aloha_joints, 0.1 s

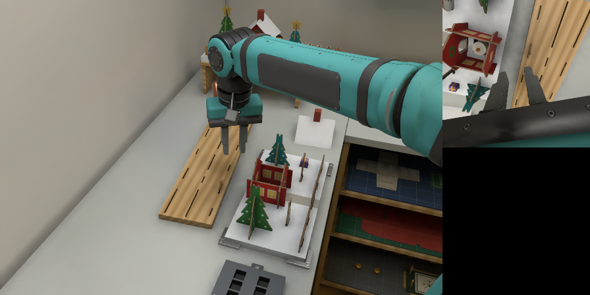R joints 4 -14 114 0 80 27, 510 -34 956, 0 0 -100, 53 85 0, 26. Camera -29 444 1497, 62 -51 -60, -64 -77 -1
[0.075, -0.243, 1.982, 0.000, 1.402, 0.478, 0.23]

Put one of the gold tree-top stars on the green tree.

[0.050, -0.229, 1.990, 0.000, 1.380, 0.713, 0.23]
